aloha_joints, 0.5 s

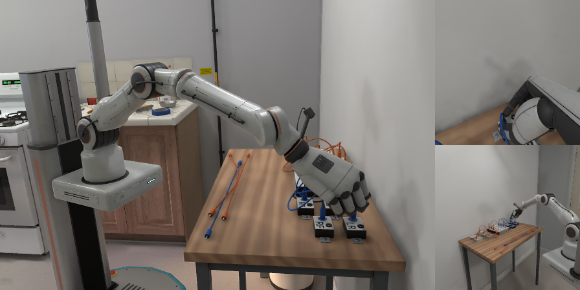R joints 8 52 57 22 33 -2, 943 -6 931, 21 50 -84, 91 -41 -2, 4, tips 21 48 177, 22 85 178, 9 62 106, -14 57 94, -30 56 85. Torso joints 468. Base. Camera 1088 -894 1347, -49 83 -28, 87 50 -6
[0.136, 0.916, 0.993, 0.392, 0.581, -0.037, 0.03, 0.021, 0.048, 0.177, 0.022, 0.085, 0.178, 0.009, 0.062, 0.106, -0.014, 0.057, 0.094, -0.030, 0.056, 0.085, 0.468, 0.000, 0.000, 0.000]

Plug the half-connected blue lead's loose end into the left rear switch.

[0.133, 0.919, 0.988, 0.386, 0.582, -0.031, 0.00, 0.021, 0.053, 0.177, 0.022, 0.079, 0.178, 0.009, 0.062, 0.105, -0.014, 0.057, 0.094, -0.030, 0.056, 0.085, 0.468, 0.000, 0.000, 0.000]
